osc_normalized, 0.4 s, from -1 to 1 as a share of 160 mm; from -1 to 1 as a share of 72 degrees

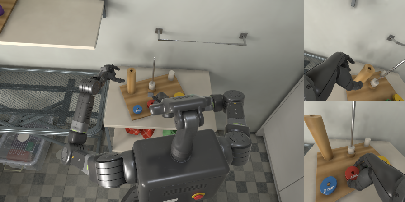R 479 -26 51, 28 42 -86, 83 -56 0, 30, tips 15 16 124, 14 77 125, 7 44 64, -10 41 57, -21 40 52. L 592 130 182, 14 -81 -57, -99 -17 0, 43, tips 15 -7 124, 15 -87 126, 6 -44 74, -10 -40 66, -22 -39 59. Base. Camera -281 202 1217, 55 -16 -82, -20 -98 6

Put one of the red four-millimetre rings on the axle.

[0.080, -0.016, 0.500, 0.000, 0.001, -0.018, 0.68, 0.000, 0.000, 0.000, 0.000, 0.000, 0.000, 0.000, 0.006, -0.004, 0.002, 0.011, -0.005, -0.002, 0.006, -0.004, 0.000, 0.000, 0.000, 0.000, 0.000, 0.000, 0.11, 0.000, 0.000, 0.000, 0.000, 0.000, 0.000, 0.000, 0.000, 0.000, 0.000, 0.000, 0.000, 0.000, 0.000, 0.000, 0.000, 0.000, 0.000]
